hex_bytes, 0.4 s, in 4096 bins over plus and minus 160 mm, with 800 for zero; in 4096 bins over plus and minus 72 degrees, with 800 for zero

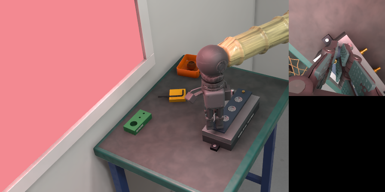R 103 856 904, 0 100 0, -1 0 100, 8. Camera 1746, -8 62 78, 99 13 0

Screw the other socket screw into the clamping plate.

7C68867FF7F5802CDCFFF
